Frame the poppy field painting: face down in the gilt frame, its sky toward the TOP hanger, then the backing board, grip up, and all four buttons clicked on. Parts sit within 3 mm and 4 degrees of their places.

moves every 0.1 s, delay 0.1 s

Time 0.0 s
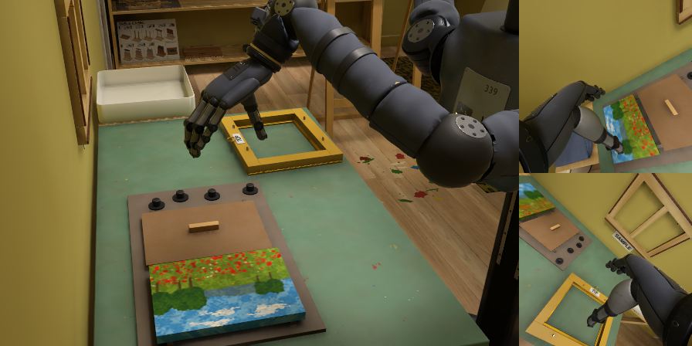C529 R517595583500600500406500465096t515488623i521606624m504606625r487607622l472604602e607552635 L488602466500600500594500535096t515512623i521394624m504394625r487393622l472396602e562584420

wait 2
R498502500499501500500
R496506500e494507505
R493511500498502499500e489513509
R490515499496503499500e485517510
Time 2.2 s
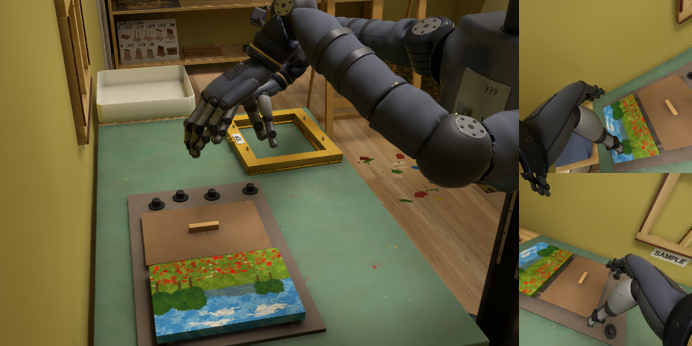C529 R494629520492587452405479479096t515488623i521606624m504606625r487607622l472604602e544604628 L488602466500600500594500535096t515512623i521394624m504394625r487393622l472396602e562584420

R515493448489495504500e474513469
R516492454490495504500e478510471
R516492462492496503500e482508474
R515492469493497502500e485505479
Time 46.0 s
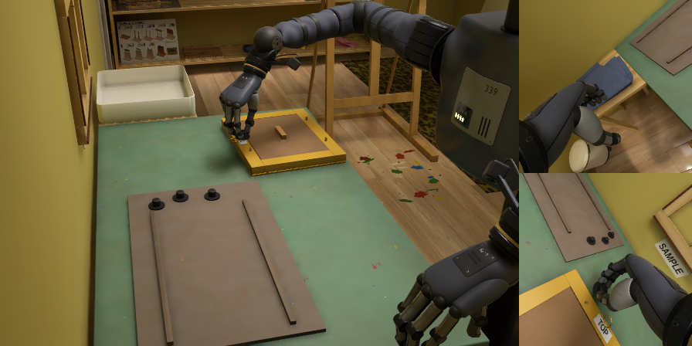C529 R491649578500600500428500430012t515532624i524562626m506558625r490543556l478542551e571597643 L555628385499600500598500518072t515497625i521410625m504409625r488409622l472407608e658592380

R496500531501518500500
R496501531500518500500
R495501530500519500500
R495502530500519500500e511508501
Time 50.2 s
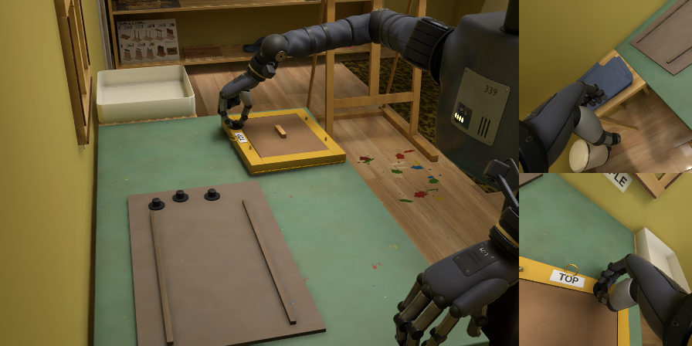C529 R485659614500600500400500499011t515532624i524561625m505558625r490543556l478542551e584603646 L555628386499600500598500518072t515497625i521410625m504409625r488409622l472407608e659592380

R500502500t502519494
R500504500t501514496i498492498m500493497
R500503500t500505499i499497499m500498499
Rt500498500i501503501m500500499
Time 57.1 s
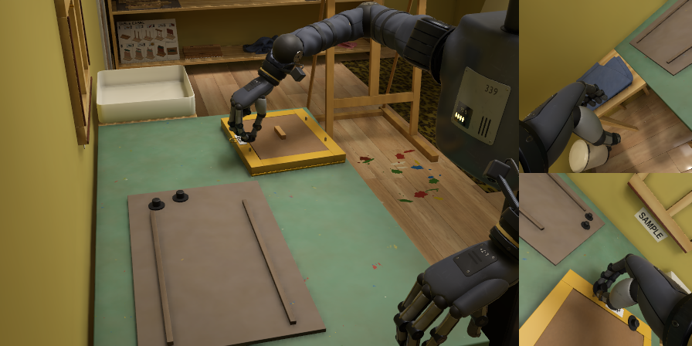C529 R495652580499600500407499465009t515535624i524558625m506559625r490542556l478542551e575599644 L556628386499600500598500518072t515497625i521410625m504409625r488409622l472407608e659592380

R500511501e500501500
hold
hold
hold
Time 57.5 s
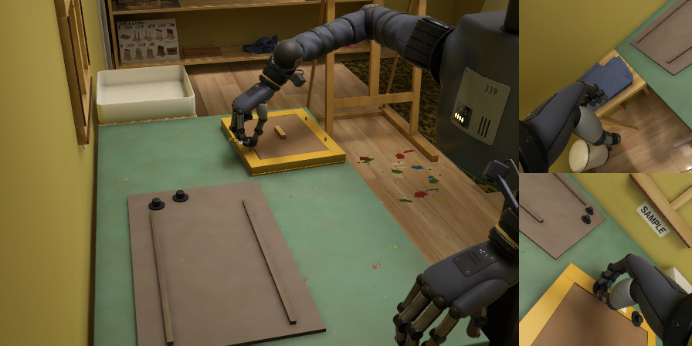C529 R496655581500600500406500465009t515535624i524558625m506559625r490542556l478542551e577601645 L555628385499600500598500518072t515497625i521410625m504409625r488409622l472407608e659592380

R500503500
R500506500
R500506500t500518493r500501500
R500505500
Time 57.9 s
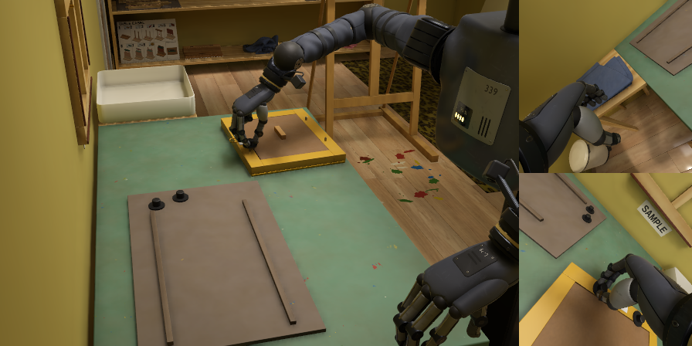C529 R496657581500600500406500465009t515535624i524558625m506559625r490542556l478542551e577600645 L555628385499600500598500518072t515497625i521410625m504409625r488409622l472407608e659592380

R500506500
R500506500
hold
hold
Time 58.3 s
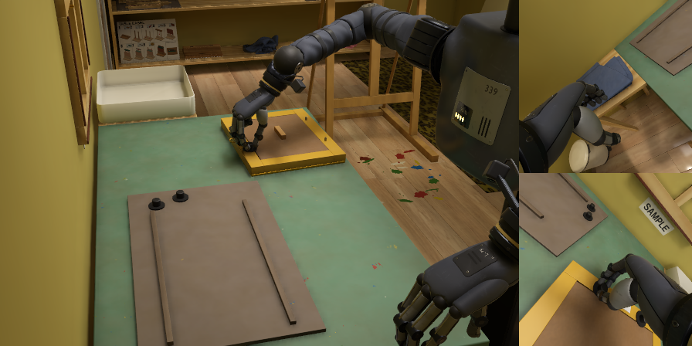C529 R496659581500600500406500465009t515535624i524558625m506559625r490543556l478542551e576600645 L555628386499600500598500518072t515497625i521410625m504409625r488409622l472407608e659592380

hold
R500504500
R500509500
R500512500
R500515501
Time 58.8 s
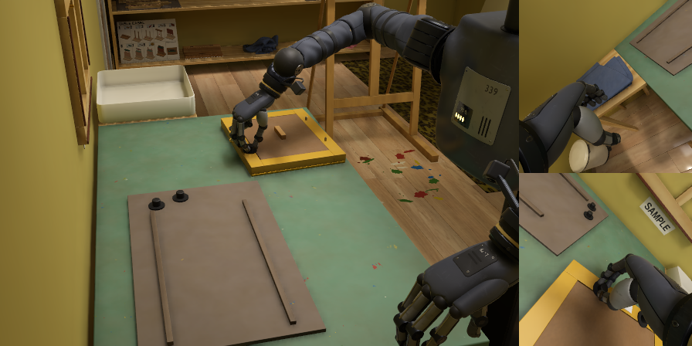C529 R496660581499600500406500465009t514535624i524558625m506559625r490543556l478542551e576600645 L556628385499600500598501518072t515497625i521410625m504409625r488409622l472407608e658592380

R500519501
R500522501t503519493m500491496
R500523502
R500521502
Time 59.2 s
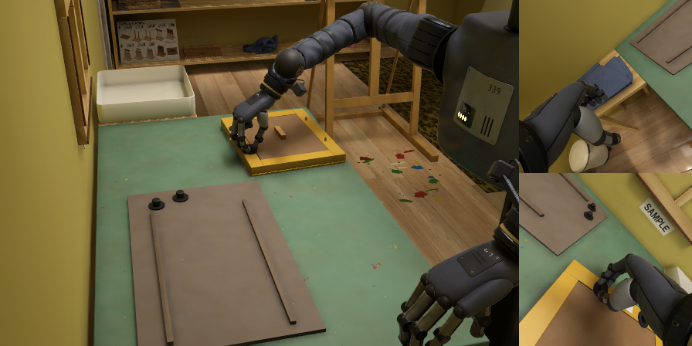C529 R496661581498600500406499465009t513534623i524557624m506559625r490543556l478542551e575599644 L556628385499600500598501518072t515497625i521410625m504409625r488409622l472407608e658592380

R500515502
R500507502
R500499502
R500493501
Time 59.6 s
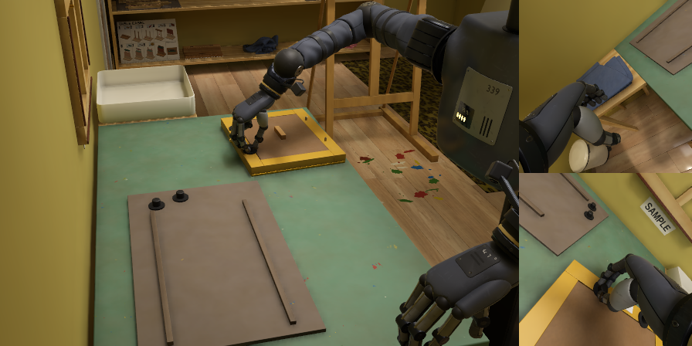C529 R496661581500600500406500465009t514534623i524557624m506559625r490543556l478542551e575599644 L556629385499600500598501518072t515497625i521410625m504409625r488409622l472407608e659592380

R500492501
hold
hold
R500498499
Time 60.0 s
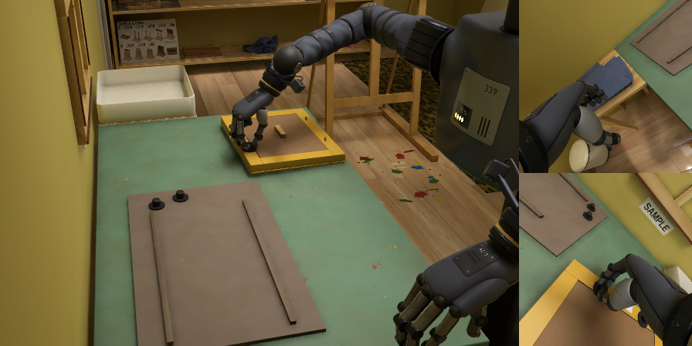C529 R496659581500600500406500465009t514534623i524558625m507560625r490543556l478542551e576600645 L555628386499600500598500518072t515497625i521410625m504409625r488409622l472407608e659592380

R500499499
R500502499
R500504500t501514496i498494498m499493497
R500503500t500505499i499498499m500497499
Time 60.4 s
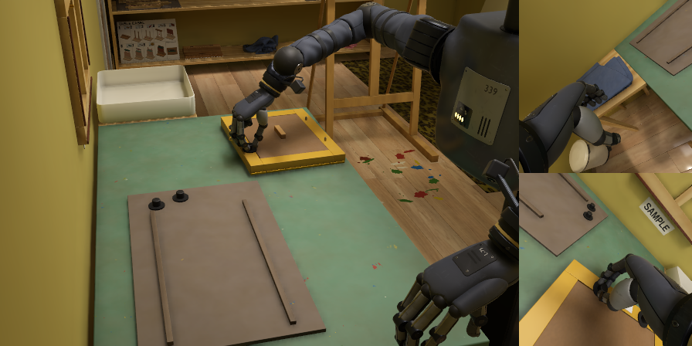C529 R496660581500600500406500465009t514535623i524558625m507560625r490543556l478542551e576599645 L555628386499600500598500518072t515497625i521410625m504409625r488409622l472407608e658592380

Rt500499500i500501500m500501500
Rt500498500i500502500m500502500
R501500500t500497500i500503500m500503500
hold
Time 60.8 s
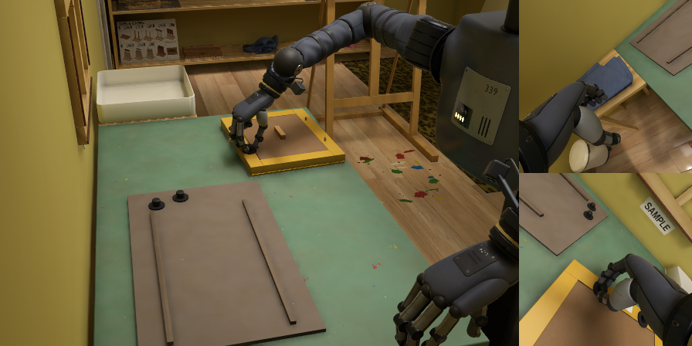C529 R496660581500600500406500465013t514533624i524560625m506561626r490543556l478542551e576599645 L555628386499600500598500518072t515497625i521410625m504409625r488409622l472407608e658592380

hold
hold
R500499500t500499500i500501500m500501500
R500492500
R499483499i500502500m500502500r500499501l500499501
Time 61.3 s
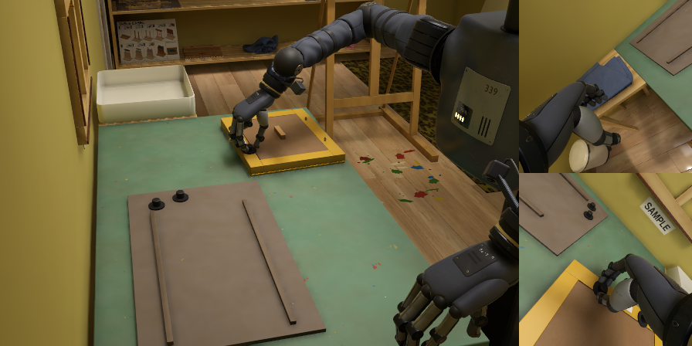C529 R496660581500600500406500465017t514530624i524562625m506564626r490543556l478542551e576599645 L555628386499600500598500518072t515497625i521410625m504409625r488409622l472407608e658592380

R494474492t501499500i500502500r500498504
R488471483t501498500i500502500l501498505
R477480471r500499507l501499503
R469492461l500499503
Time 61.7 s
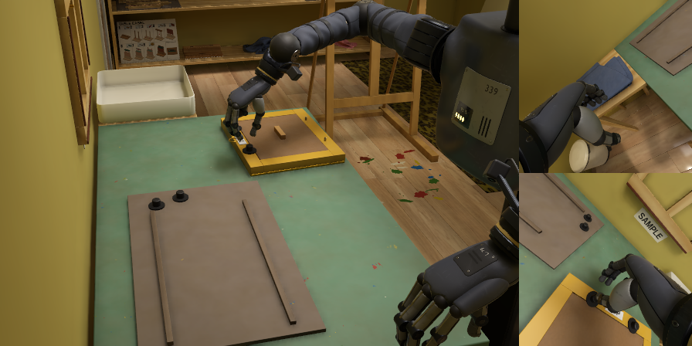C529 R492649576500600500406500465021t515529624i524564625m506565626r490541560l478540554e572598644 L556628386499600500598501518072t515497625i521410625m504409625r488409622l472407608e658592380

R466499456r500500504l500499504
R466500455t500500501r500500502
R467502456r500500502l501500503
R467505457
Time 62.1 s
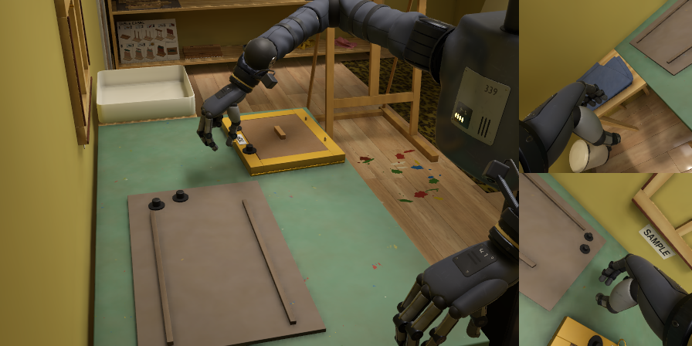C529 R477648557500600500406500465022t515528624i524565625m506566626r490541565l478539558e549589633 L555628385499600500598500518072t515497625i521410625m504409625r488409622l472407608e658592380

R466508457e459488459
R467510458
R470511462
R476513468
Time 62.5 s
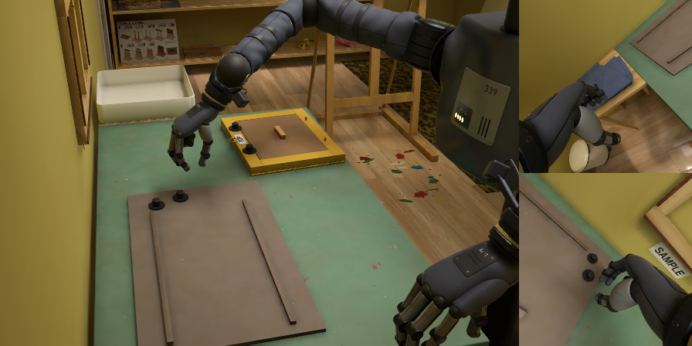C529 R463652539501600500406501465022t515528625i524565625m506566626r490541566l479539559e531584615 L555628385499600500598500518072t515497625i521410625m504409625r488409622l472407608e659592380

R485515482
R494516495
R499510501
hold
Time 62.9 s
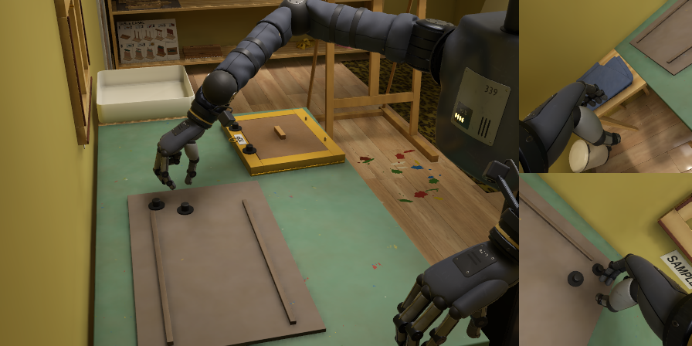C529 R457659532500600500406500465022t515528625i524565625m506566626r490541566l479539559e524586605 L555628385499600500598500518072t515497625i521410625m504409625r488409622l472407608e658592380

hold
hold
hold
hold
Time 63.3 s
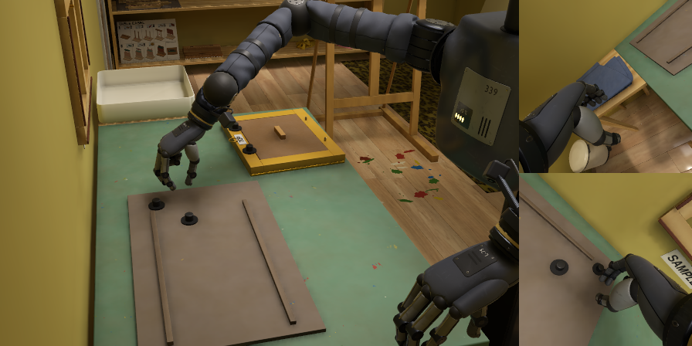C529 R457659532500600500406500465022t515528625i524565625m506566626r490541566l479539559e524587605 L555628385499600500598500518072t515497625i521410625m504409625r488409622l472407608e658592380

R503499492500498500500
R506497482500496500500e495495490
R510494470500493500500
R512491462500491500500
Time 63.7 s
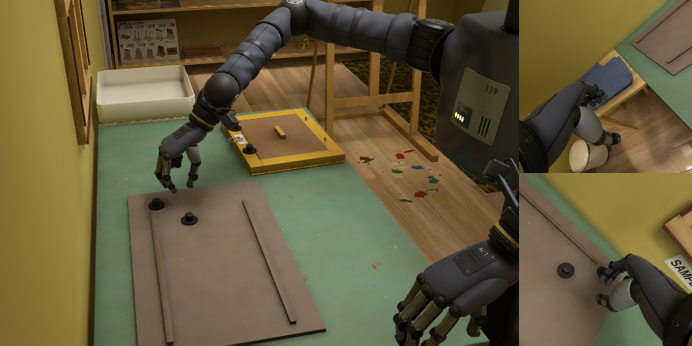C529 R459658527500600500408500461022t515528625i524565625m506566626r490541566l479539559e523586603 L555628386499600500598500518072t515497625i521410625m504409625r488409622l472407608e658592380

R514493458500491500500
R513497461500492500500
R508506476500495500500e494500484
R503512491
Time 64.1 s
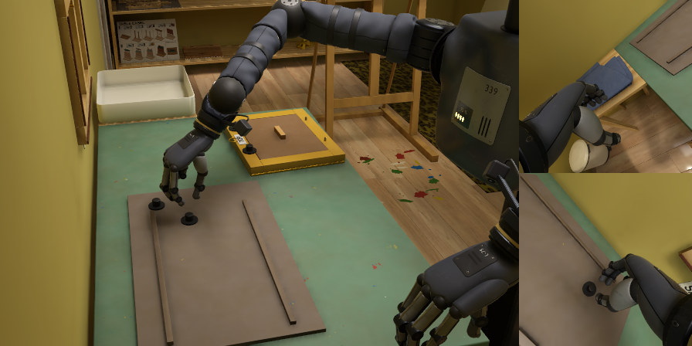C529 R464656511500600500413500450022t515528625i524565625m506566626r490541566l479539559e519585594 L555628385499600500598500518072t515497625i521410625m504409625r488409622l472407608e659592380

R500509500
R500504501
hold
hold
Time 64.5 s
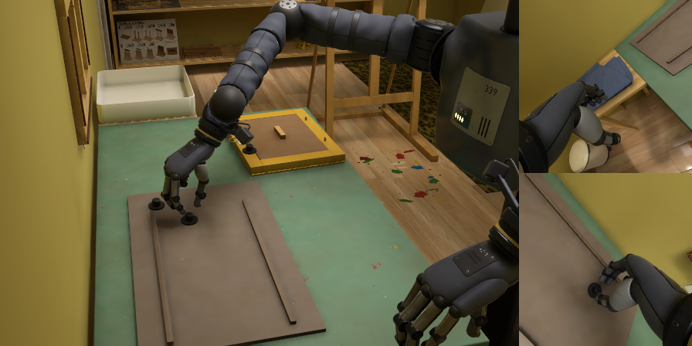C529 R464659510500600500414500450022t515528625i524565625m506566626r490541566l479539559e518586592 L555628386499600500598500518072t515497625i521410625m504409625r488409622l472407608e658592380

R500506500
R500512500
R500515499
R501513499
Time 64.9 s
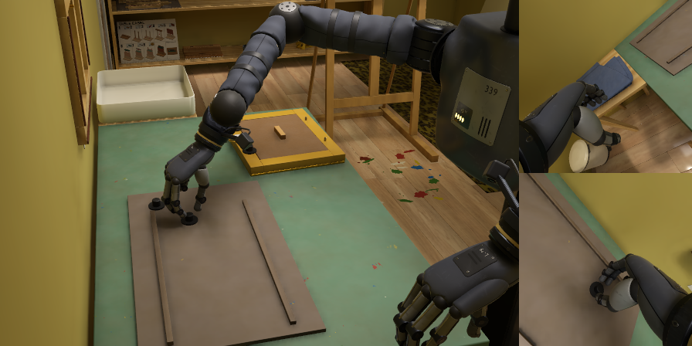C529 R464662510500600500414500450022t515528625i524565625m506566626r490541566l479539559e518587592 L555628386499600500598500518072t515497625i521410625m504409625r488409622l472407608e658592380

R501507500
hold
hold
Rt500505500i500497501m500495500
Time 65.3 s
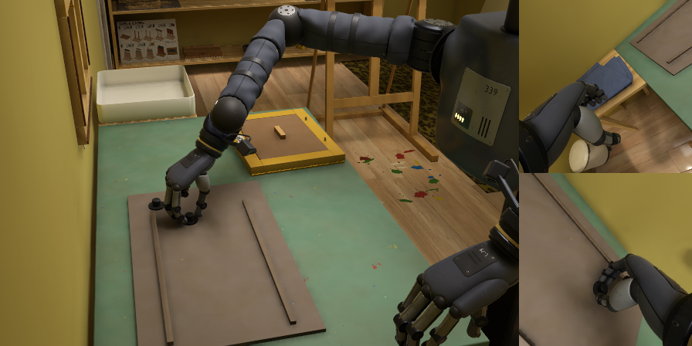C529 R465665510500600500414500450022t515528625i524565625m506565625r490541566l479539559e517589591 L555628385499600500598500518072t515497625i521410625m504409625r488409622l472407608e658592380

Rt500506500
Rt500506500i500495500m500495500
Rt500501500i500493500m500495500
Rt500505498i499496499m500498499
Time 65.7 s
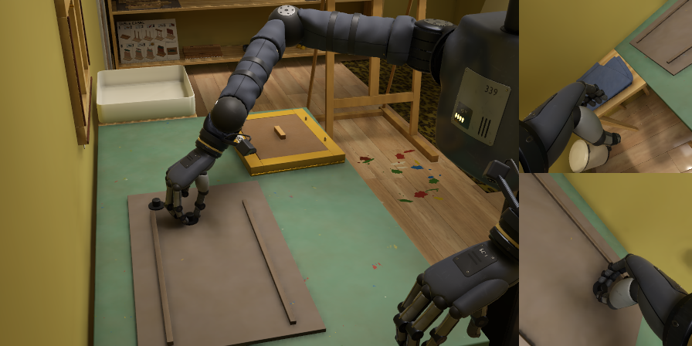C529 R465665510500600500414500450014t515532625i524562626m506561626r490541566l479539559e517589591 L555628385499600500598500518072t515497625i521410625m504409625r488409622l472407608e658592380

R500501500t501514496i499494498m500496498r500500498l500500499
Rt502521493i498491496m499493496r500500497l500500497
Rt503523492i498489496m499492496
Rr500500497l501501497
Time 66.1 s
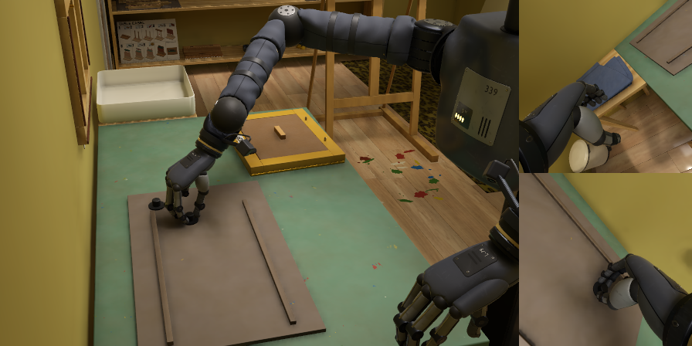C529 R465665510500600500414500450013t514533625i525562626m506559625r490541564l479539557e517589591 L555628385499600500598500518072t515497625i521410625m504409625r488409622l472407608e658592380

Rr500500497
Rl501501498
Rr500500497l500500498
hold
R500499500r500501497l500500498
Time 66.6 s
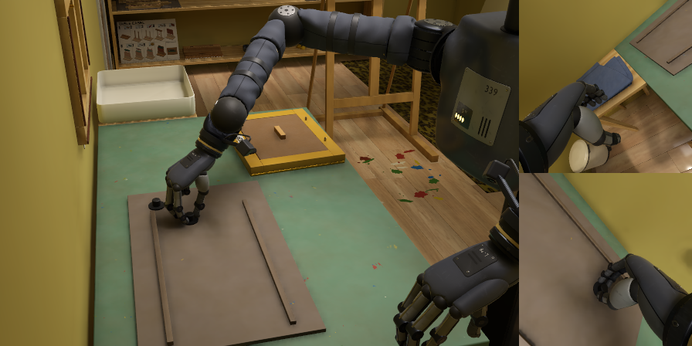C529 R465665510500600500414500450013t514533625i525562626m506559625r490541560l479540554e517589591 L555628385499600500598500518072t515497625i521410625m504409625r488409622l472407608e658592380

R500492500
R500484501
R502474508500501500500t502520493r500501498l500501499e505486511
R506470517500502500500e509482519
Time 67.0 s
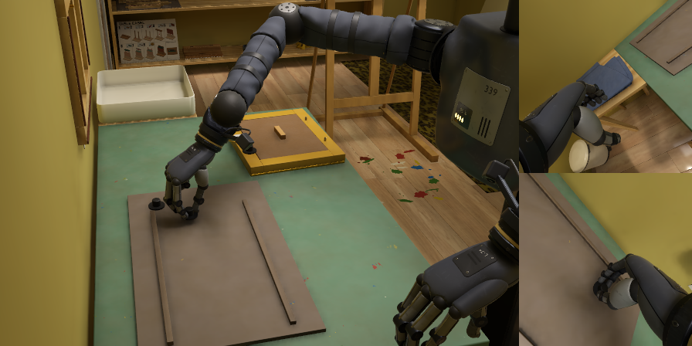C529 R465661510500600500414500450011t514534624i524562626m506559625r490541558l479540552e518588592 L555628385499600500598500518072t515497625i521410625m504409625r488409622l472407608e658592380

R510477532500505500500
R514488545500507500500
R516494551500508500500
R517495551500509500500
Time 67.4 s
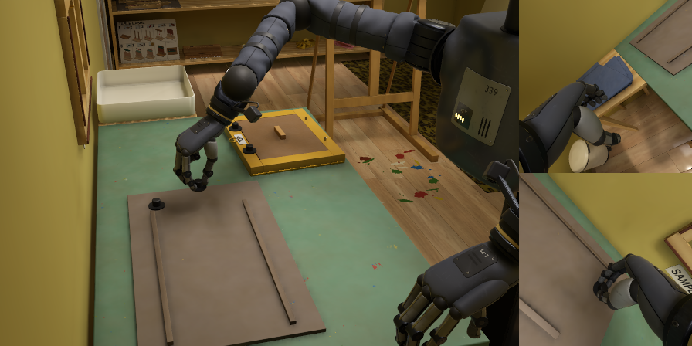C529 R470652525499600500410499457011t514534624i524562626m506559625r490542556l478541551e524583605 L555628385499600500598500518072t515497625i521410625m504409625r488409622l472407608e658592380

R517495550500509499500
R517495550500508499500
R518496550501508500500e536506537
R519496550501508500500e539509535
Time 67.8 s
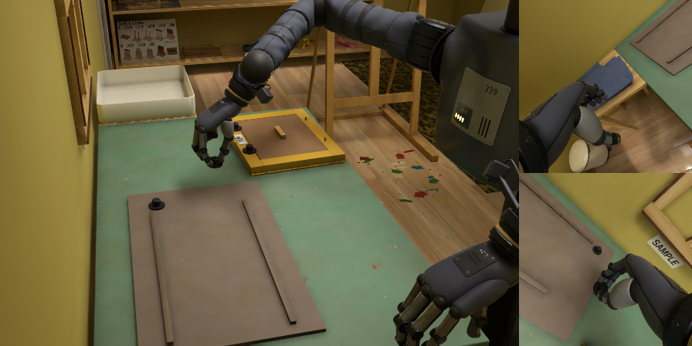C529 R477650547499600500405499469011t514534624i524562626m506559625r490542556l478541551e537586623 L555628385499600500598500518072t515497625i521410625m504409625r488409622l472407608e658592380

R521497549500508499500e542511531
R523498548500508499500
R525498546500508500500
R527499546501508500500
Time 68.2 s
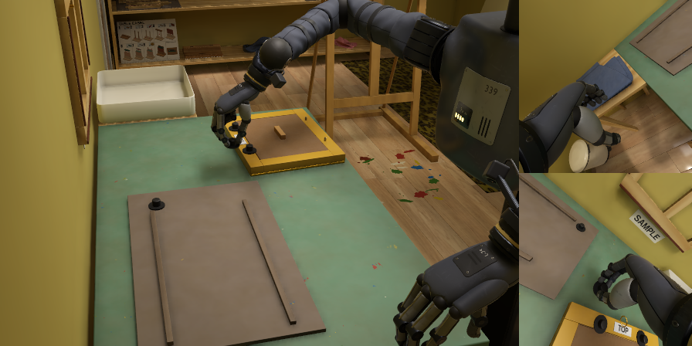C529 R487649568499600500402499481011t514534624i524562626m506559625r490542556l478541551e556591637 L555628385499600500598500518072t515497625i521410625m504409625r488409622l472407608e659592380

R528499545501507500500
R530500544500507499500
R531501543500507499500
R532501543500507500500e560520504
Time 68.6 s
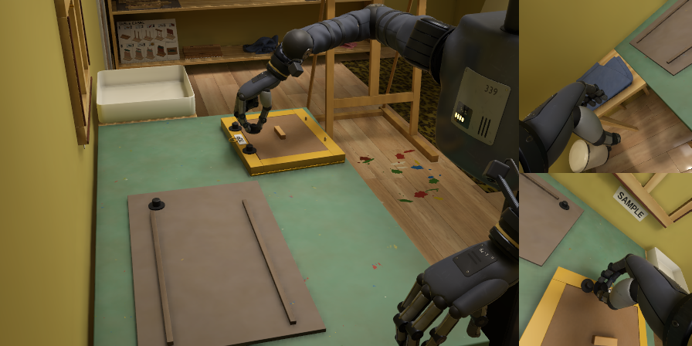C529 R500649587499600500400499492011t514534624i524562626m506559625r490542556l478541551e580600645 L555628386499600500598500518072t515497625i521410625m504409625r488409622l472407608e658592380

R534501542500507500500e560520498
R534502541500507499500e558517494
R534502541501507499500e556513490
R534502541501507500500
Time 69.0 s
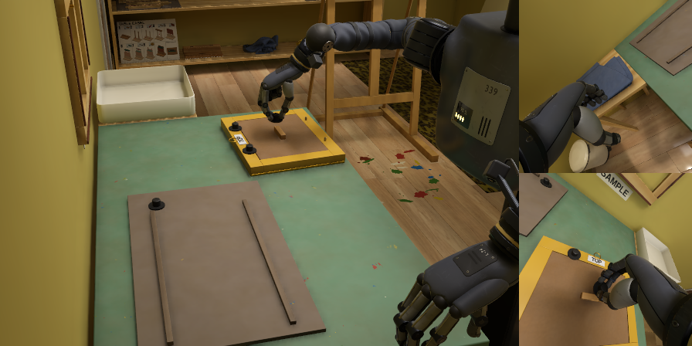C529 R514649605500600500400500502011t514534624i524562626m506559625r490542556l478541551e606609645 L555628386499600500598500518072t515497625i521410625m504409625r488409622l472407608e658592380

R534502541500507500500
R533502540500507500500e549503481
R530505536500506500500e541505480
R525508530500505499500e531500484
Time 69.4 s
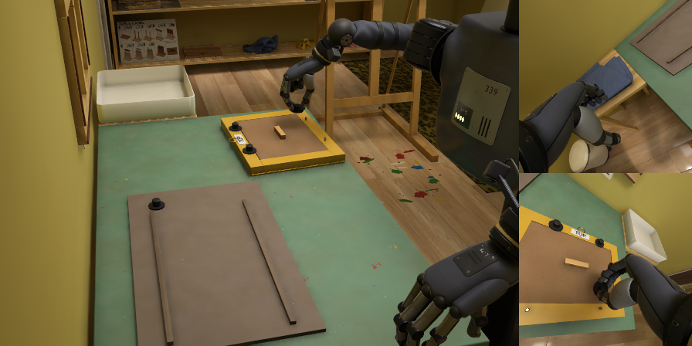C529 R529650623499600500401499513011t514534624i524562626m506559625r490542556l478541551e629611638 L555628386499600500598500518072t515497625i521410625m504409625r488409622l472407608e658592380

R514512518500503499500e518493492
R505514506e506492498
R500510501
hold
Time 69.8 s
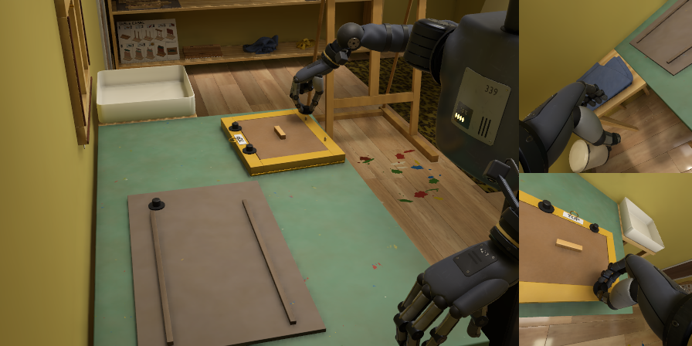C529 R535655629500600500401500516011t514534624i524562626m506559625r490542556l478541551e638610633 L555628386499600500598500518072t515497625i521410625m504409625r488409622l472407608e658592380

hold
hold
R500502499
R500505499
R500506499e501494501
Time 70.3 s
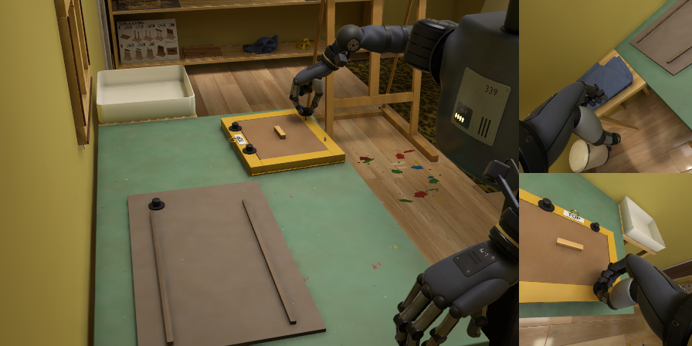C529 R534656629500600500401500516011t514534624i524562626m506559625r490542556l478541551e638610633 L555628386499600500598500518072t515497625i521410625m504409625r488409622l472407608e658592380

R501506500e500489502
R500506500e501491502
R500505500e500492502
R500503500e500493502
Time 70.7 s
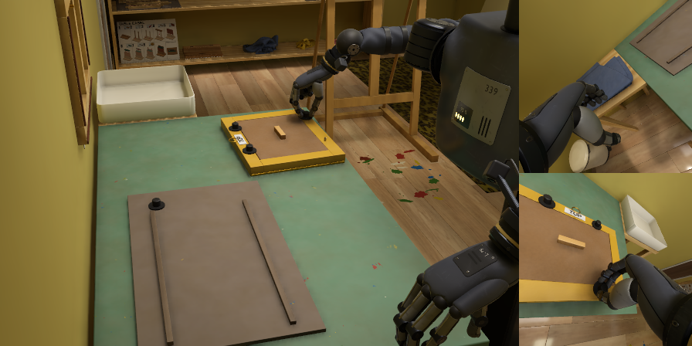C529 R534659629500600500401500516011t514534624i524562626m506559625r490542556l478541551e638607634 L555628385499600500598500518072t515497625i521410625m504409625r488409622l472407608e659592380

hold
hold
Rt501519493r499501499
R500501500
R500504500
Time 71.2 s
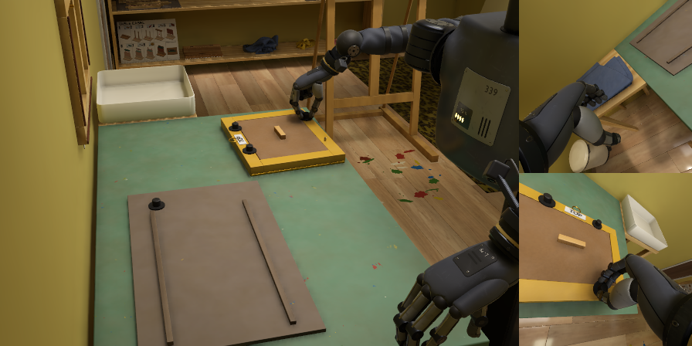C529 R534659629500600500401500516011t514534624i524562626m506559625r490542556l478541551e638605634 L555628385499600500598500518072t515497625i521410625m504409625r488409622l472407608e658592380

R500508500e500496501
R500511500e498493502
R500515500e497493503
R500519501t504520493l500501500e497495503
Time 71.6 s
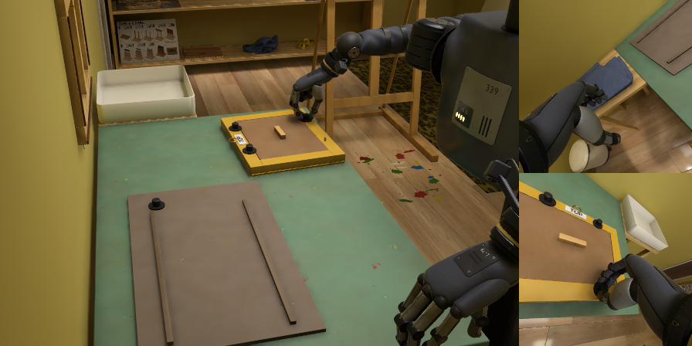C529 R534660629499600500401499516011t513534624i524562626m505559625r490543556l478541551e638603635 L556628385499600500598501518072t515497625i521410625m504409625r488409622l472407608e658592380

R501522501e496498502
R500522501e499502501 L497499503499500499500
R500521502e500503500
R500514502e499494501
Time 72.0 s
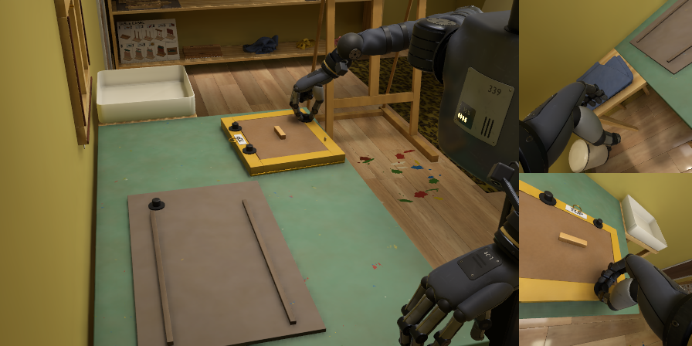C529 R534661629499600501401499516012t512534624i524562626m505560625r490543556l478542551e636600636 L556629385499600500598501518072t515497625i521410625m504409625r488409622l472407608e658592380

R500507502e499484502
R500500501e499480502
R500494501e500484499
R500492500e502493499
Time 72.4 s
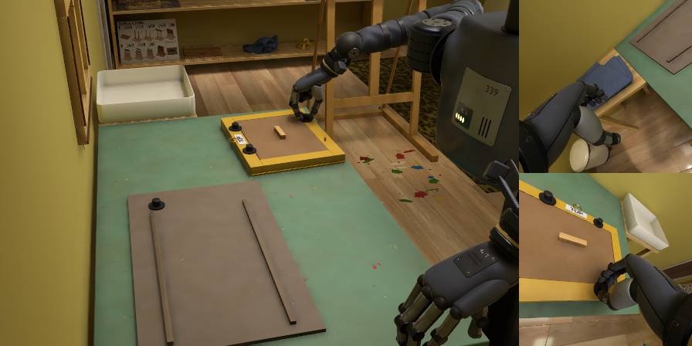C529 R534661629501600500401501516011t513534624i525562626m505560625r490543556l478542551e635593637 L556628385500600500598500518072t515497625i521410625m504409625r488409622l472407608e658592380

Re503498499
hold
Rt503519493m500489495
R500500500
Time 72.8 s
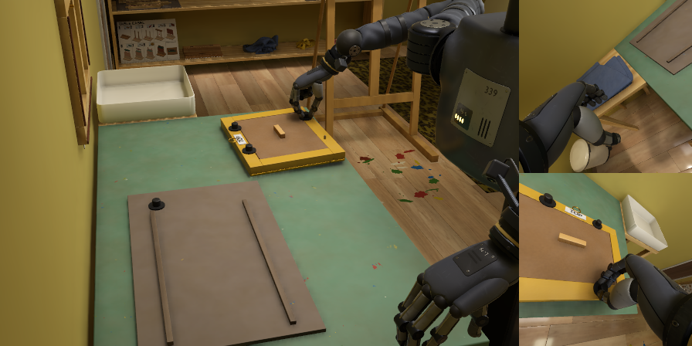C529 R534659629500600500401500516009t514536624i524559625m505561625r490543556l478542551e636591637 L556628385500600500598500518072t515497625i521410625m504409625r488409622l472407608e658593380

R500502500
R500504500t502515495i499494498m500492497
R500503500t500505499i500498500m500497499
Rt500499500i500501500m500501500
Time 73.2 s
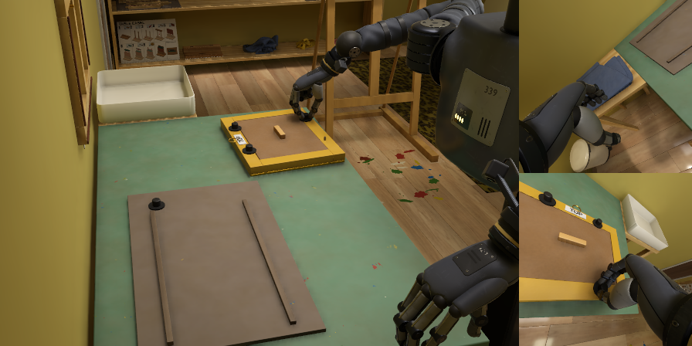C529 R534660629500600500401500516009t514535624i524559625m506561625r490543556l478542551e635592637 L555628386500600500598500518072t515497625i521410625m504409625r488409622l472407608e658593380

Rt500498500i500503500m500502500
Rt500497500i500504500m500503500
hold
hold
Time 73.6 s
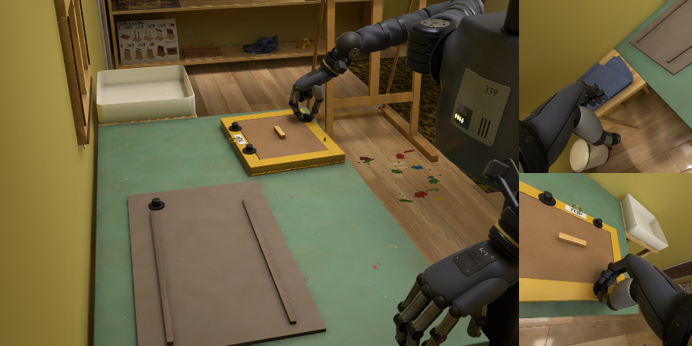C529 R534660629500600500401500516014t514533624i524561625m506563626r490543556l478542551e635592637 L555628386500600500598500518072t515497625i521410625m504409625r488409622l472407608e658593380

Rt501499500m500499500r500499502l500500502
R500499500t501497500i499502500m500501500r500498506l501498505
R500492500r500499504l501496505
R499483499t501498500r501497504l501498505
R493475492i500501500r500498504l500500503
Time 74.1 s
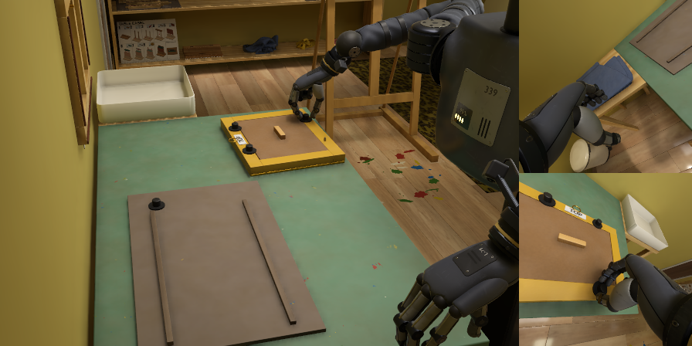C529 R534659629500600500401500516020t514529624i524564626m506565626r490541560l478540555e636591637 L555628386500600500598500518072t515497625i521410625m504409625r488409622l472407608e658593380

R485473483500499500500l500500503
R473482472500497500500r500500502
R464493464500496500500r500501501e453507520
R459498461500496500500r500501501e441512519
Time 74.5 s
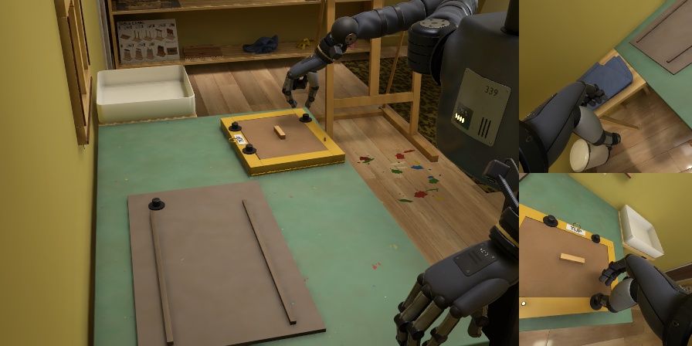C529 R528649622500600500401500514021t515529624i524565626m506565626r490539564l478539559e629588640 L556628385500600500598500518072t515497625i521410625m504409625r488409622l472407608e658593380

R459499460500496500500r500501501
R460499460500496500500
R461498459500496500500r500500501
R461499459500496500500
